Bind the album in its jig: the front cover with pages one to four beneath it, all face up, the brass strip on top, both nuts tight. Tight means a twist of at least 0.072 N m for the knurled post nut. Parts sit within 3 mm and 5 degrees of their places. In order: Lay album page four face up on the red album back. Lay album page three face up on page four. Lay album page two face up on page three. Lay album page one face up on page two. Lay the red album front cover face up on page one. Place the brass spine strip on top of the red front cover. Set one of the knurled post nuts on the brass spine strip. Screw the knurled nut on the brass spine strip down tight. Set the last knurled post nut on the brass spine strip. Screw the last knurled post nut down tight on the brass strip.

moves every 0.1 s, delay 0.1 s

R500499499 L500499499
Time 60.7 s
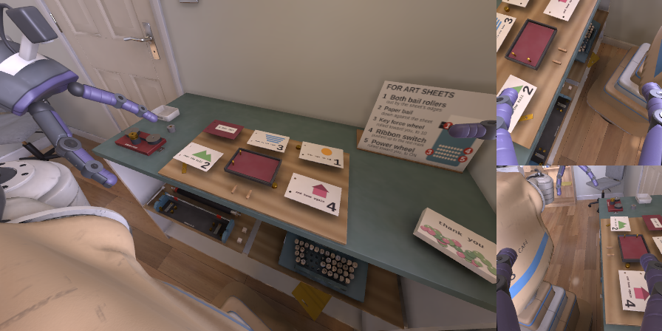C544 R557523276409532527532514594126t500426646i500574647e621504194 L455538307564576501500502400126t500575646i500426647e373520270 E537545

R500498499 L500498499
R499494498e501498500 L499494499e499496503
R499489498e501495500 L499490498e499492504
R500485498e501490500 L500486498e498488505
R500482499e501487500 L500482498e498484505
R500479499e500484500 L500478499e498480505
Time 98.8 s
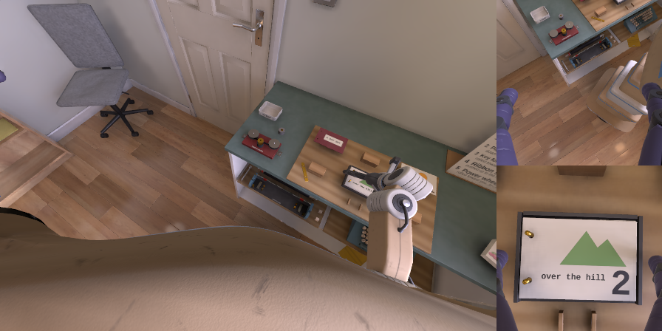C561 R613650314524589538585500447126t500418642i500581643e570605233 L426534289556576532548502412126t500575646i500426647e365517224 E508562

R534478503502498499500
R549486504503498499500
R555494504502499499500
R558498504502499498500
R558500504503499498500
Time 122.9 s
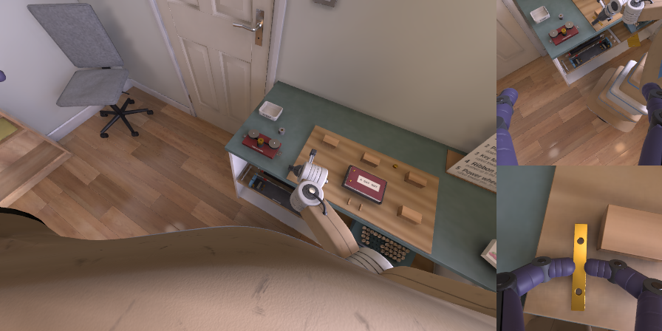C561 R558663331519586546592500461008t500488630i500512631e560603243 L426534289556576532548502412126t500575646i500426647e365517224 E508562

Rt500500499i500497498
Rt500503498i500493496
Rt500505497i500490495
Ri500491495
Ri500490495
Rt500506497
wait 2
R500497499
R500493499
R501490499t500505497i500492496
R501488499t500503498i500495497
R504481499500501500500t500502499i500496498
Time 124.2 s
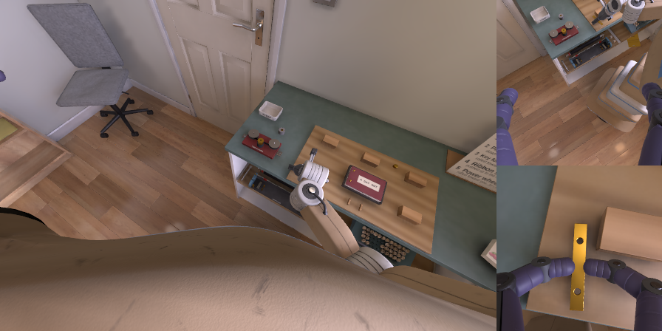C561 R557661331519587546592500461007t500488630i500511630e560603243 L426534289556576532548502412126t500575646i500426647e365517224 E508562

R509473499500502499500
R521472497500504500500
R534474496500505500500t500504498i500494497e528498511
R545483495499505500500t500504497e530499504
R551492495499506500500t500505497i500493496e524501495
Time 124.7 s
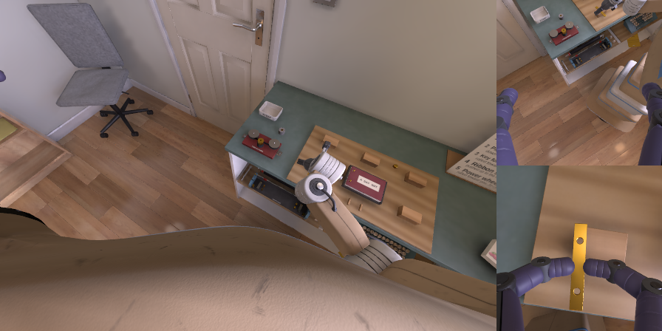C561 R566649330521586546590500457007t500487630i500511630e568603247 L426534289556576532548502412126t500575646i500426647e365517224 E508562

R551499494500506500500i500494497e516503488
R549500494500505500500t500503498i500496498
R540502495500504499500
R531503496501503499500
R517503497501502500500
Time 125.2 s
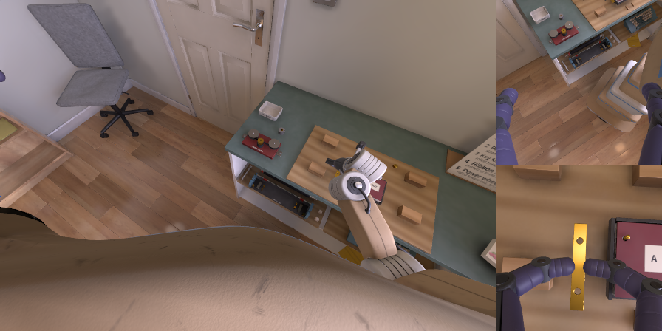C561 R590647328525587543586500449007t500488630i500511630e575604242 L426534289556576532548502412126t500575646i500426647e365517224 E508562

hold
hold
hold
R506499496
R511499493
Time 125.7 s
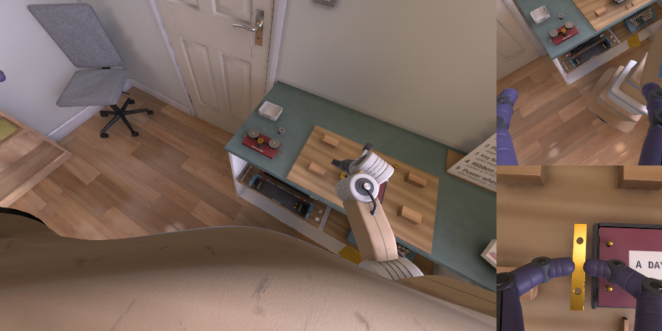C561 R595648327526587543585501448007t500488630i500511630e573604240 L426534289556576532548502412126t500575646i500426647e365517224 E508562

R513499492
R513500492500499499500
R511500493
R509501494500500500500
R506502496
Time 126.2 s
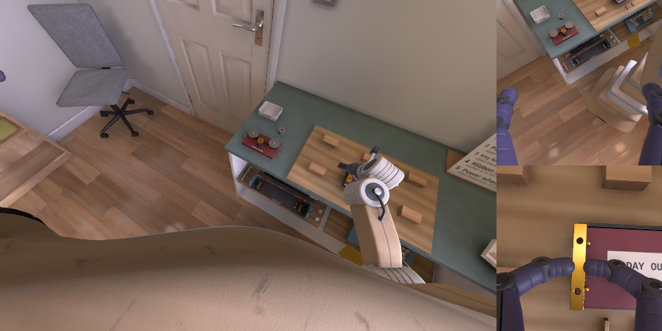C561 R601649324526586543586500448007t500488630i500511630e573605236 L426534289556576532548502412126t500575646i500426647e365517224 E508562

R503502498
R502503498
R501504499
R501505499
R500505499t500502499i500497499
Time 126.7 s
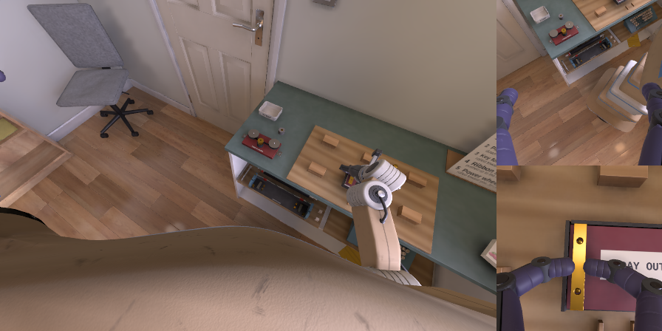C561 R602651323526587543585500448007t500488630i500511630e570605236 L426534289556576532548502412126t500575646i500426647e365517224 E508562

Rt500501500i500499500
R501499499t500499500i500501500
Rt500496500i500503500
Rt500494500i500506500
Rt500493500i500508500
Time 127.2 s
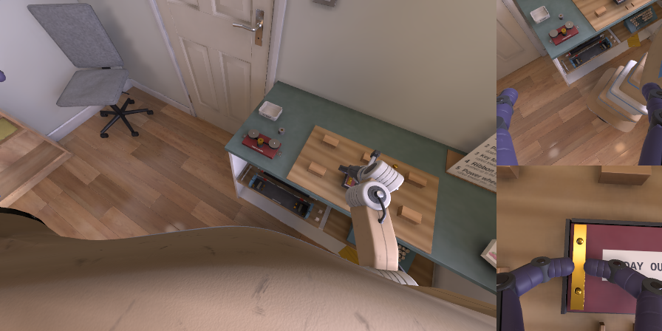C561 R602652323526586543585500448010t500486630i500512631e569605236 L426534289556576532548502412126t500575646i500426647e365517224 E508562

Rt500495500
hold
hold
Re504500498
Re517500494
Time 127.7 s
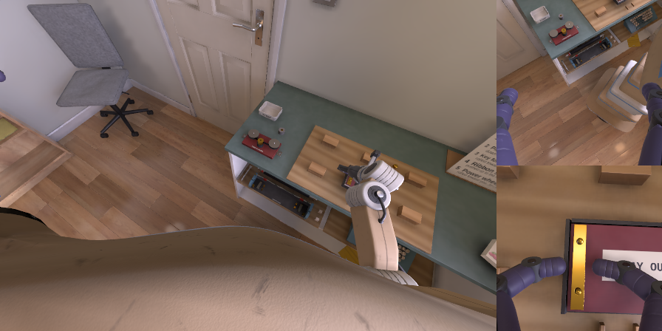C561 R602652323526586543586500448024t500479630i500520631e569605236 L426534289556576532548502412126t500575646i500426647e365517224 E508562

Re529500490
R501499499e533498489
Re531496491
Re528495494
Re526494496
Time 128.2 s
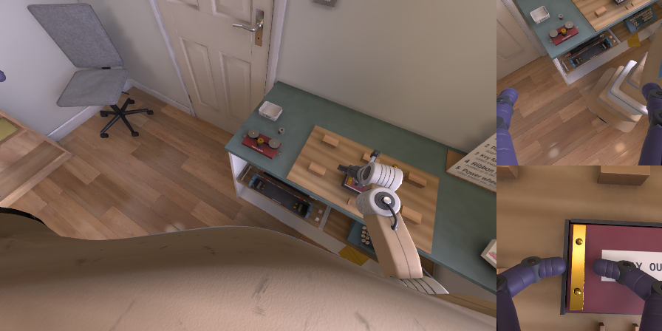C561 R602652323527586543585499448025t500479630i500520631e584604231 L426534289556576532547502412126t500575646i500426647e365517224 E508562

Re524493498
Re523492501
Re522492503
Re522491505
R503495496499495502500e512495501
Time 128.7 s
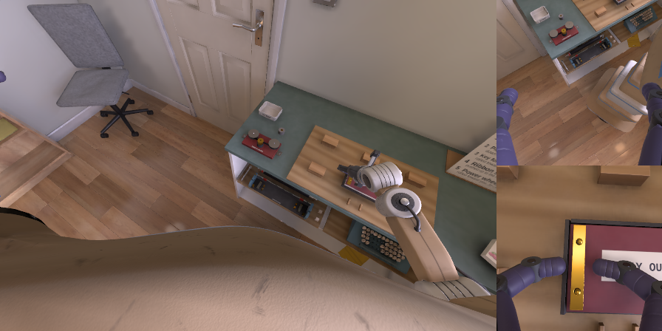C561 R602652323527586543585499448025t500479630i500520631e598599231 L426534289556576532548502412126t500575646i500426647e365517224 E508562

R510489490497487502500e490504494
R519487481495479502500e473512493
R527492473494473501500e477509501
R530498468495468501500e507497503
R530500468496466502500e542481493
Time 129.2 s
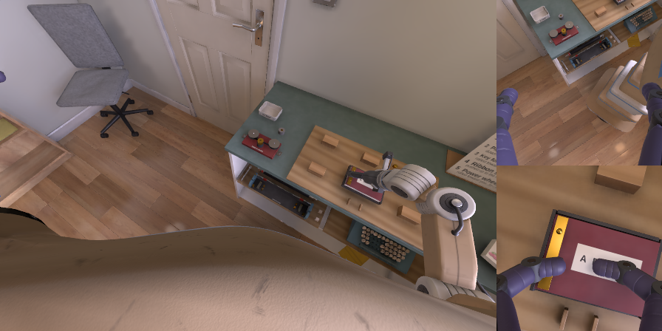C561 R608648318516589544595499468025t500479630i500520631e595601230 L426534289556576532548502412126t500575646i500426647e365517224 E508562

R531501468497466502500e558469483
R532503468499466503500e558461478
R529509470501465503500e550459482
R526518474503466503500e537465495
R521525480505469502500e523477509
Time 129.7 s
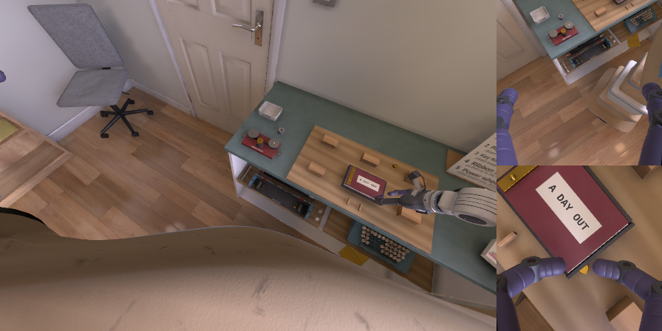C561 R623650300483590540593501535025t500479630i500520631e619585222 L426534289556576532548502412126t500575646i500426647e364517224 E508562

R513527489506475502500
R506521496504483501500
R502510498
R500502499
R499499499500500500500
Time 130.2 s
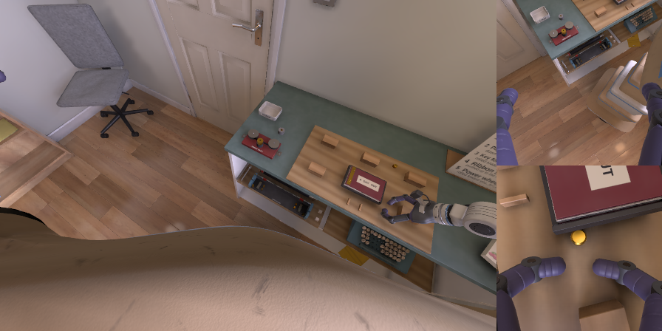C561 R629661294466586537573500568025t500479630i500520631e626579229 L426534289556576532548502412126t500575646i500426647e364517224 E508562

hold
R500499499
hold
hold
R495500504
R491501509
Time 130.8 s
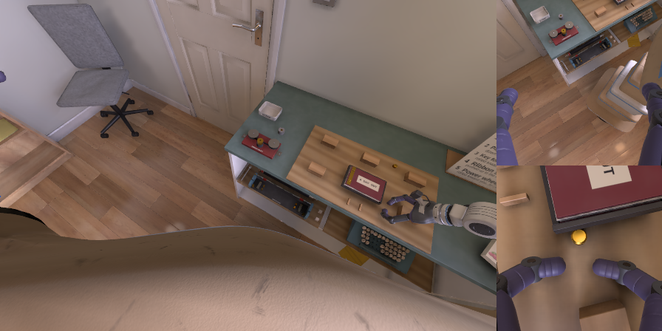C561 R629662294465586536573500568025t500479630i500520631e626579230 L426534289556576532548502412126t500575646i500426647e364517224 E508562

R490501511
R491501509
R493501506
R495500503
R497500501
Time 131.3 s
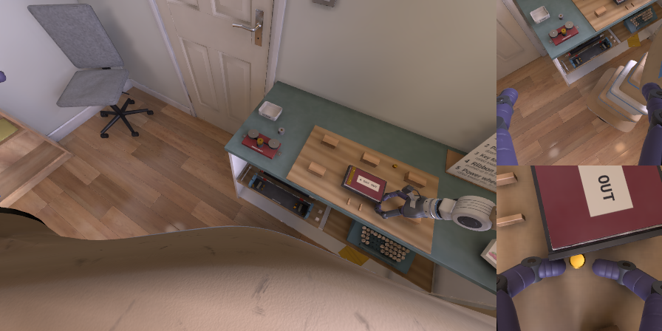C561 R625663299466587536573500568024t500479630i500520630e624581232 L426534289556576532548502412126t500575646i500426647e364517224 E508562

hold
Rt500506501i500496501
hold
Ri500495500
Rt500503500i500495500
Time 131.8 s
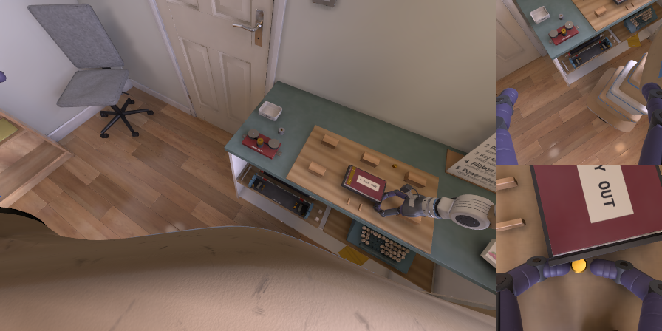C561 R625663300466586537573500568018t500483630i500518631e624581233 L426534289556576532548502412126t500575646i500426647e364517224 E508562

Rt500502500i500495500
Rt500498500i500499500
Rt500500499i500497498
Rt500503497i500493496
Rt500505497i500491495
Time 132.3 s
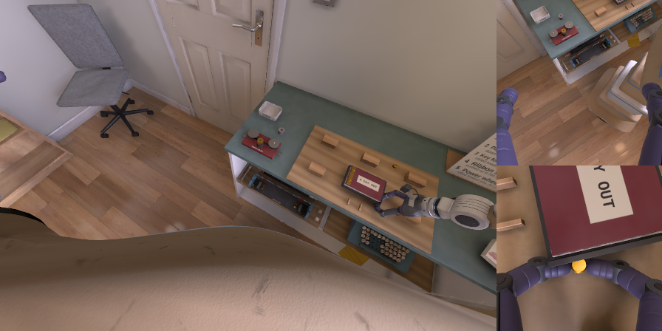C561 R625663300466586537573500568013t500485629i500514630e624581233 L426534289556576532548502412126t500575646i500426647e364517224 E508562

Rt500504498i500494497
Rt500503500i500496499
Rt500502500i500497500
hold
Rt500503499i500495498
R500497500i500494497
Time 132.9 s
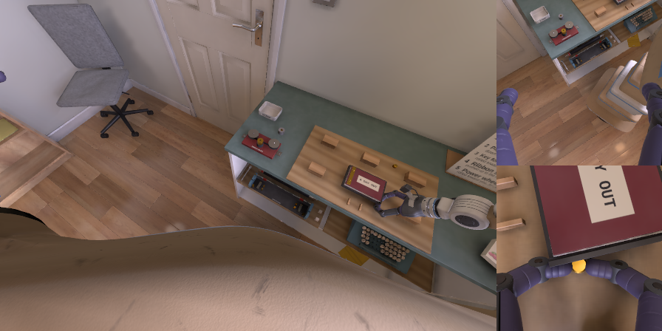C561 R625663299466586536573500568011t500485629i500513630e624581233 L426534289556576532548502412126t500575646i500426647e364517224 E508562

R500495499t500504498i500493497
R504495495i500494497
R507496492t500502499i500497499
R505494494
R502490497
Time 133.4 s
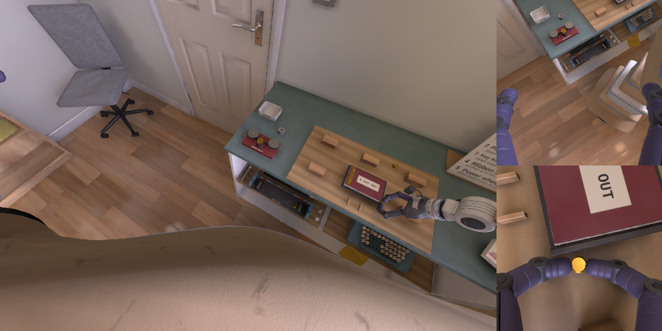C561 R626662297466587536573500568012t500485629i500513630e625580231 L426534289556576532548502412126t500575646i500426647e364517224 E508562

R500480499
R499471500500502499500
R496468502497513498500e509489478
R489470505496524498500t500503499i500496498e506491476
R480481510497529499500t500503498i500494497
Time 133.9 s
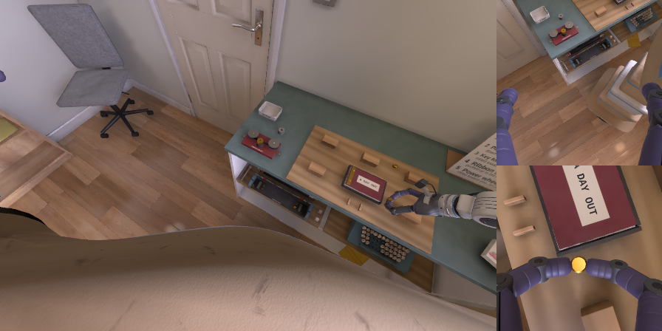C561 R626649298473588538581500558012t500485630i500513630e628577225 L426534289556577532548502412126t500575646i500426647e364517224 E508562

R475491516498531499500t500502499i500497498
R473497518499531499500
R474498518500531499500i500496498e474528506
R473498517502531500500i500496498e469529509
R473498518503531500500t500503499e461532511
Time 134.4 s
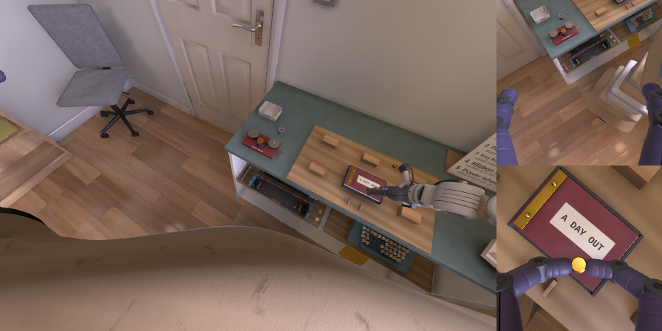C561 R614646307498590544600499505012t500485630i500513630e619585222 L426534289556576532548502412126t500575646i500426647e364517224 E508562

R472499519505530499500i500495498e449534508
R472500519505526499500t500504498i500493497e454526501
R475505514503517499500t500505498i500492496e476512499
R482510510501507499500i500492496e498501501
R491509505t500506497i500491495
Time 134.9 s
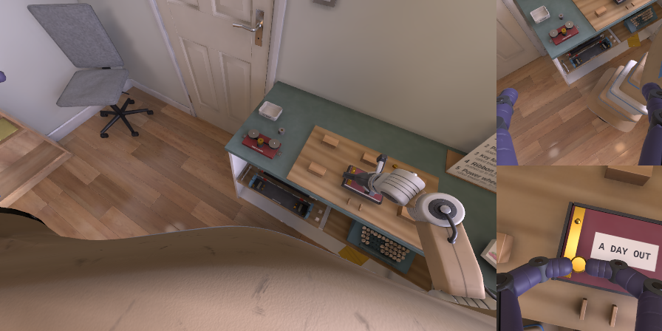C561 R601647316518587546593500464011t500485630i500513630e599599226 L426534289556576532548502412126t500575646i500426647e365517224 E508562

Ri500490495
Rt500504498i500493497
Rt500502499i500496498
hold
R501500499
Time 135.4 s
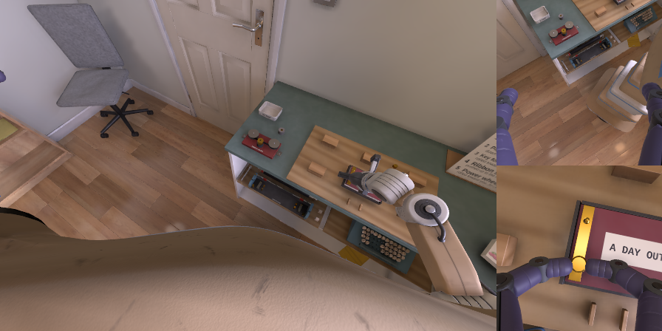C561 R599649318519587546593500463011t500486630i500513630e601598226 L426534289556576532548502412126t500575646i500426647e364517224 E508562

R500502499e498501498
R500503499e497502497
R500503499e498501498
R501503499
R501503499
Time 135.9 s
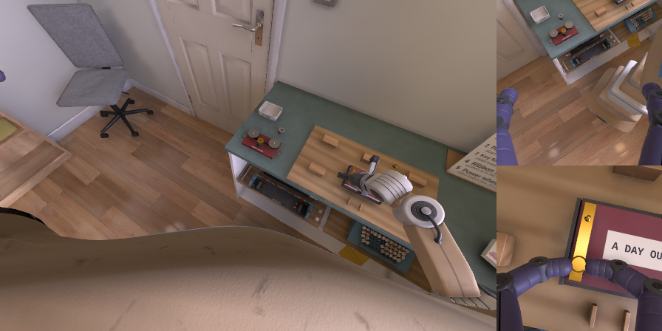C561 R598651318519587546593500463011t500485630i500513630e600599225 L426534289556576532548502412126t500575646i500426647e365517224 E508562

hold
Rt500503499i500495498
Rt500504499i500494497
Rt500504498i500493496
Ri500494497
Rt500501499i500498499
R501499499t500499500i500501500
R501498499t500497500i500503500
R501496500499500501500t500495500i500505500
R502494501493500503500t500494501i500506500
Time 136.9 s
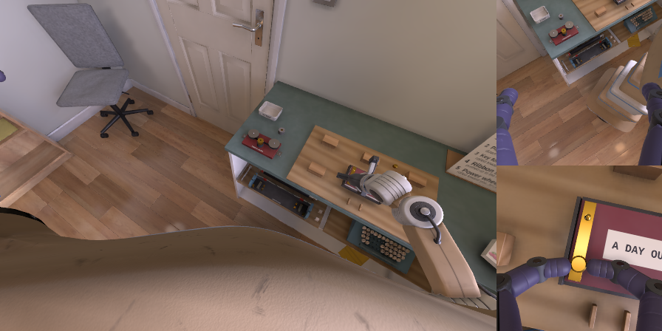C561 R599651317519587546593500463015t500483629i500515630e600599225 L426534289556576532548502412126t500575646i500426647e365517224 E508562

R502493500485501505500t500496501
R501494498480501507500
R499496499478499509500
R498497500476491508500
R499498500477479506500
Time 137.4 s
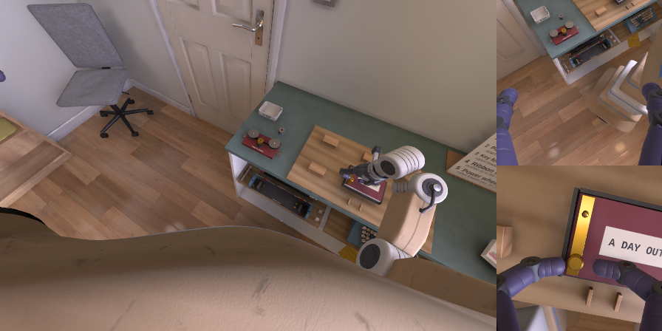C561 R599649317507598518593500464026t500478630i500520630e574603247 L426534289556576532548502412126t500575646i500426647e365517224 E508562

R500499500483465503500
R501499500492451500500
R501499499498443500500
R500499499500442500500e501498504
R500499500500443500500e501500500
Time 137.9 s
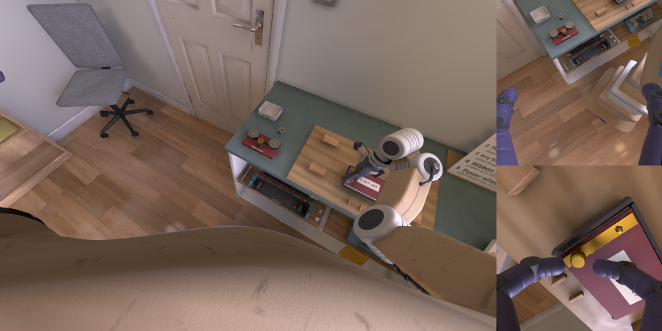C562 R598649317500600500594500533026t500478630i500520630e573596263 L426534289556576532548502412126t500575646i500426647e365517224 E508562

R501499499500443500500e501500499
R501499499500441500500
R500500499500442500500e501500500
R500500500500443500500e501501498
R501499499500442500500e501501498
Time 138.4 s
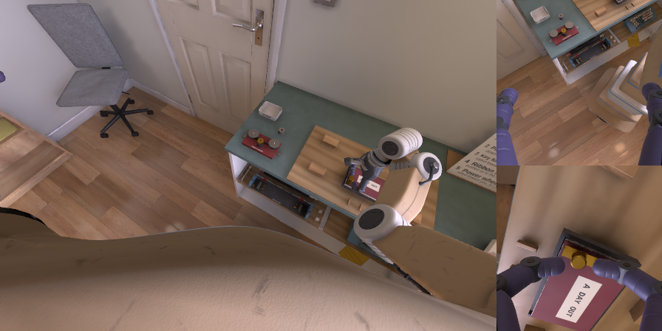C562 R598650317500600500506500600026t500478630i500520630e574596263 L426534289556576532548502412126t500575646i500426647e365517224 E508562

R501499499500442500500
R500500499500441500500e500500501
R500499499500441500500e500501498
R500499498500442500500e500501498
R500499498500443500500e501500499
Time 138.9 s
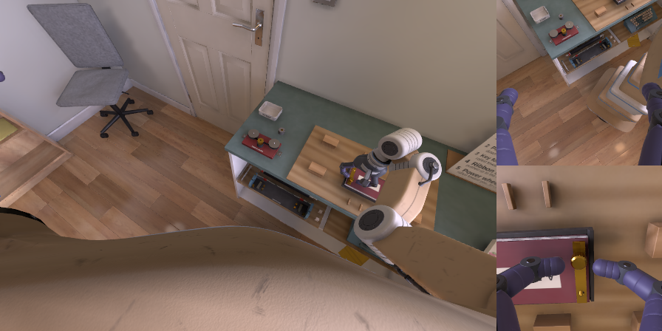C562 R598650317500600500415500552026t500478630i500520630e574596263 L426534289556576532548502412126t500575646i500426647e365517224 E508562

R501500498500442500500e501500500
R501500499500443500500e501500501
R501499499500443500500e501500500
R501499499500442500500e501500499
R501499499500441500500e501501499
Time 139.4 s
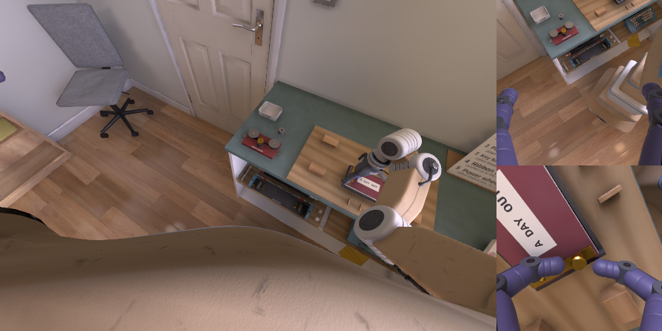C561 R598650317500600500413500450026t500478630i500520630e574596263 L426534289556576532548502412126t500575646i500426647e365517224 E508562

R501500498500441500500
R501500499500441500500e501499501
R501500499500441500500
R501501498500442500500t500504500i500498501e502499502
R500501499500460500500t500507500i500496501
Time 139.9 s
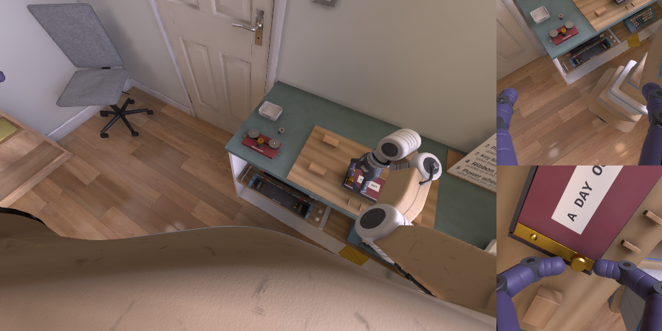C561 R598650317500600500504500400025t500479630i500520630e574596263 L426534289556576532548502412126t500575646i500426647e365517224 E508562

R501502499500484500500i500495500
Ri500495500
Rt500497500i500495500
Ri500495500
Rt500500499i500498499
Rt500504498i500495497
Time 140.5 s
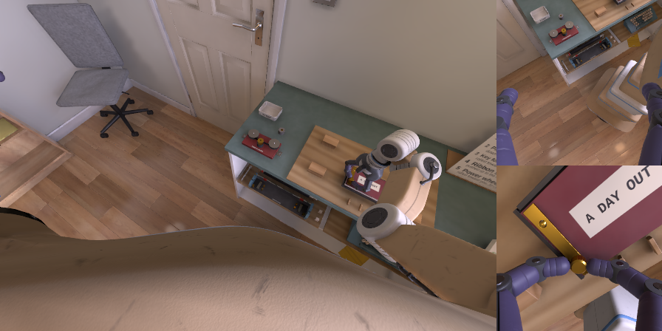C561 R598651317500600500529500404015t500482630i500514631e575595264 L426534289556576532548502412126t500575646i500426647e365517224 E508562

Rt500507497i500491494
Rt500507496i500489493
R500499499500517500500t500508497i500488494
R500499499500541500500t500507497
R500499498500556500500
R500499498501559500500
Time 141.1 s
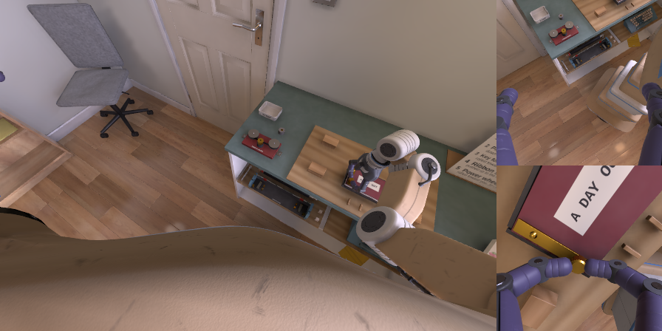C561 R598651317500600499490499401011t500485629i500512630e575596262 L426534289556576532548502412126t500575646i500426647e365517224 E508562

R500499499501560500500i500489494
R500499499500559500500
R500499499500559500500
R500499499500560500500
R500499499500559500500
